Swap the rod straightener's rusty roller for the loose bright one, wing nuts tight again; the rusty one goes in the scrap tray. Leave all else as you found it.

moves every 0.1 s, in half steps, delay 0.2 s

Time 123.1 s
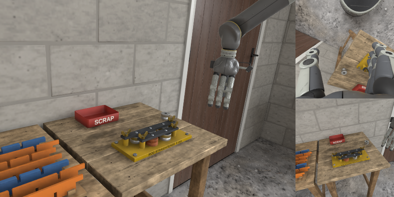C518 R584571498500600500462500407152t500408676i530590678m500590678r470590678e646447445

hold
B504500500
B516500500
B531500500
B544500500
B552500500
B556500500
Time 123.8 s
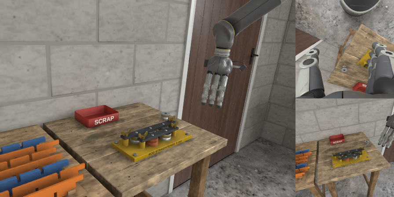C518 R575571502500600500462500407152t500408676i530590678m500590678r470590678e640447448

B555500500
B550500500
B540500500
B527500500
B513500500
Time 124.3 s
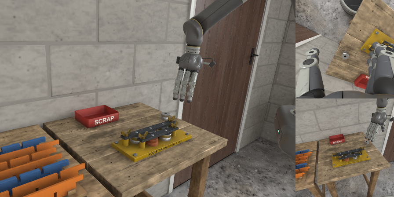C518 R546572514500600500462500407152t500408676i530590678m500590678r470590678e609447461

hold
hold
hold
hold
hold
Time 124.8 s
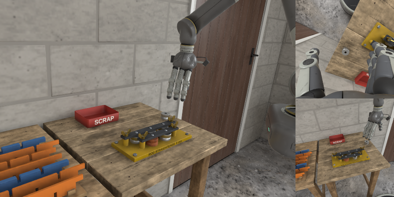C518 R543571515500600500462500407152t500408676i530590678m500590678r470590678e606447462

hold
Ri500502499r500502499
Ri500509496r500509496
Ri500517491r500517491
Ri500523488r500523488
Ri500519488r500519488
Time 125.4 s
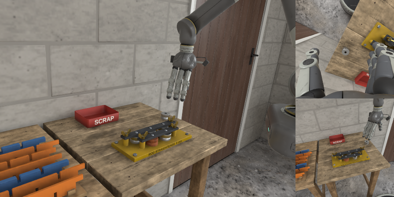C518 R543571515500600500462500407152t500408676i530593677m500590678r470593677e606447462

Ri500516489r500516489
Ri500506495r500506495
Ri500507494r500507494
Ri500505496r500505496
R500498500t500507500i500506494m500494500r500506494
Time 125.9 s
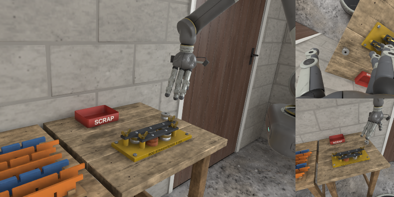C518 R543571515500600500462500407152t500407676i530618663m500590678r470618663e606447462

R500492497500502500500t500512500m500488500
R500488493500506500500t500511500m500489500
R499486484500512500500t500509499m500490499
R497486473500520500500t500507499m500490499
R494488459500530500500t500507500m500489500
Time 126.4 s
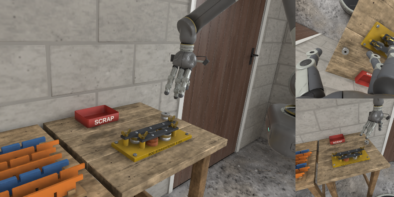C518 R543570514500600500460500408138t500418677i530624657m500579679r470624657e606447461

R494490447500536500500t500507500m500488500
R493492441500542500500t500507500m500488500
R492496438500544500500t500508500m500488500
R492498438500544500500t500508499m500488500
R492500438498546499500t500508499m500488500
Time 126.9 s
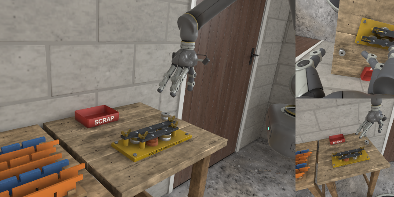C518 R541567501500600501431500428107t500429676i530624657m500560678r470624657e609443451

R492500438498546499500t500509500m500495500
R492500438499546502500t500509500m500495500
R494500439499544502500t500510500
R494502442498542499500t500510500m500498500
R494504447498538499500t500499500m500498500
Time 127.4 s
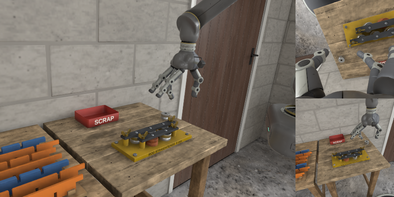C518 R539567483500600501407500464084t500441676i530624657m500548678r470624657e611441444

R495506455500534500500t500508500i500498502m500483498r500498502
R496508463500528500500t500505500i500500501m500499500r500500501
R496510470499522502500t500505500m500504500
R497512476499516502500t500507499i500499501m500497499r500499501
R498514482500510500500t500501500i500500499m500504500r500500499
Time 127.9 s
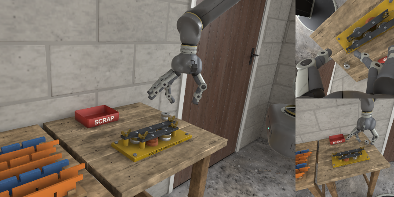C518 R538568470500600500400500497067t500450676i530625657m500540678r470625657e612441441

R499514492i500500499r500500499
R500512500
R500508503
R500506500i500500501r500500501
hold
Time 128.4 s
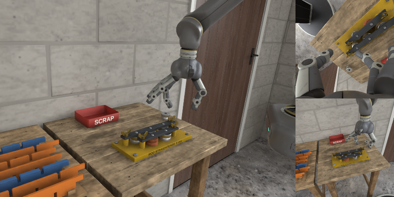C518 R538572468500600500400500503070t500452676i530624657m500546678r470624657e610441442

Ri500500501r500500501
hold
hold
Ri500501499r500501499
hold
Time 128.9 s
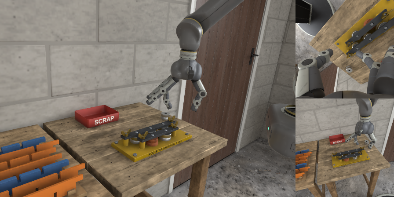C518 R537573467500600500400500503071t500452676i530623658m500546678r470623658e610441442

hold
R502514501
R503530500
R502552497
R503564495
R504558498500502500500
R504544498
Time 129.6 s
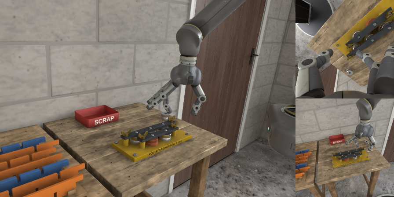C518 R538581467500600500400500503071t500452676i530623658m500546678r470623658e604443445

R506524487
R513508478
R518498478
R517498483
R515500489
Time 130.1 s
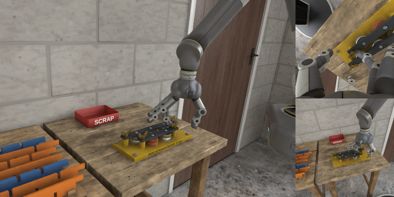C518 R540589465500600500400500504072t500452676i530623658m500548678r470623658e601445446

R517500493m500496500
R525500496m500495500
R533500501m500494500
R533500523m500493500
R525498544m500492500
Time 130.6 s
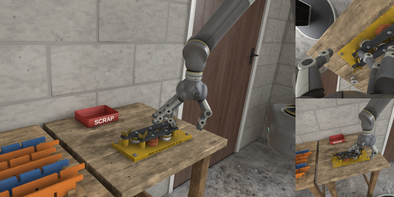C518 R545589462500600500400500504075t500452676i530623658m500551678r470623658e605443444

R492498553
R458500546
R441502510
R446500472m500505500
R479498446m500507500
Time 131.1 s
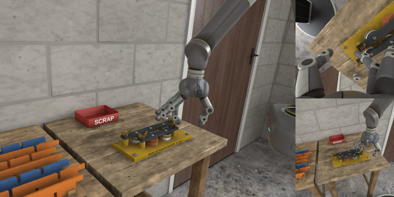C518 R544589471500600500400500504064t500452676i530623658m500539678r470623658e602444448

R520500441m500507500
R550500467m500504500
R561498507
R541498543
R508500562m500495500
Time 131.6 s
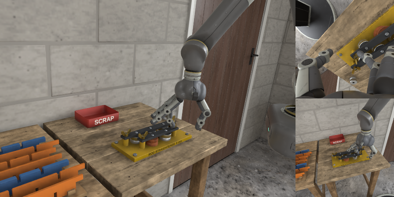C518 R544589461500600501400500504075t500452676i530623658m500550678r470623658e604443444

R467500550m500495500
R440500526m500497501
R443500484m500502501
R464500447m500504501
R507500441m500504500
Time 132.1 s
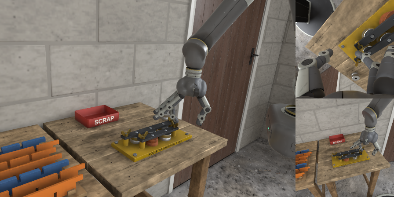C518 R542589471500600500400500504067t500452676i530623658m500542678r470623658e601445447

R544500455m500503500
R558498494
R551498531
R516500558m500495499
R479500561m500494499
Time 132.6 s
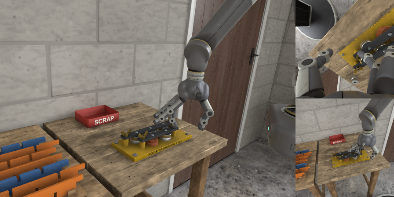C518 R548588462500600501400500504076t500451676i530623658m500551679r470623658e607442443

R447500534
R436500497
R457500457m500504501
R490500437m500505501
R533500450m500504501
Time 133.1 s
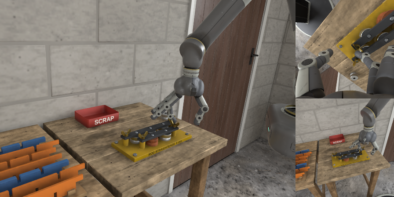C518 R540588469500600500400500504067t500452676i530623658m500542677r470623658e601445446

R558498480m500501500
R553498522
R531500553m500496500
R489500558m500494500
R453500545
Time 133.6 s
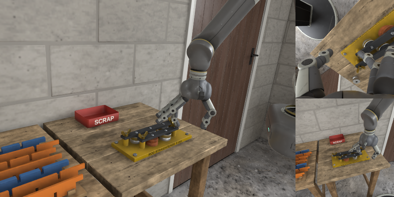C518 R549588464500600500400500504076t500451676i530623658m500551678r470623658e607442444

R440500509m500499500
R444500468m500503500
R481500443m500504500
R520500441m500505500
R541498466
